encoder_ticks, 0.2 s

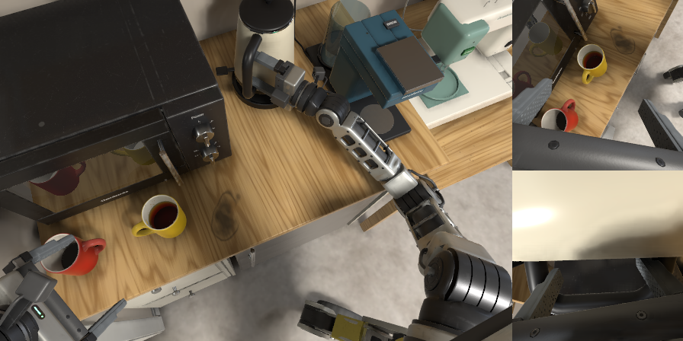R joints 0 41 28 99 52 -24 -104, 526 -548 157, 98 -18 2, 1 -6 -100, 92. L joints 113 7 -99 41 139 -82 94, 565 -29 279, 0 -58 -81, -85 43 -31, 110. Torso joints 410. Camera 332 -82 790, 13 -34 -93, -93 -38 1
2045,2516,2367,3179,2642,1771,862,92,3333,2125,923,2517,3626,1115,3118,110,410

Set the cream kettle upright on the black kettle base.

2041,2519,2367,3184,2640,1782,851,110,3335,2131,923,2528,3626,1118,3120,110,410
